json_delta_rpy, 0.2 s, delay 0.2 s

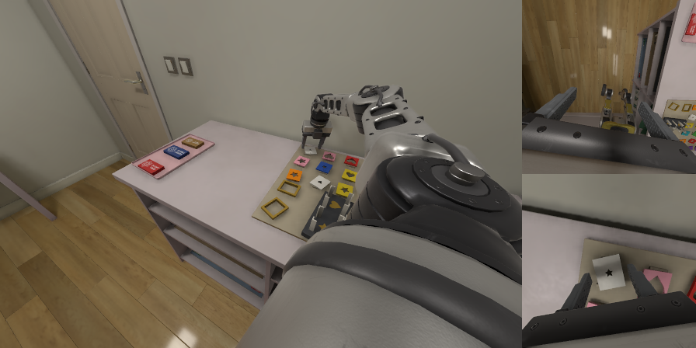R 363 -741 902, 13 -17 -98, -81 -59 0, 64. L 481 207 1340, 0 0 -100, 0 -100 0, 110. Base. Head -50 40. Camera 95 -65 1315, 49 -59 -64, -77 -64 0

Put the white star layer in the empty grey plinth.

{"right": {"position": {"x": 0.3, "y": 0.3, "z": -6.2}, "rotation": {"roll": 0.0, "pitch": 0.3, "yaw": 0.0}}}
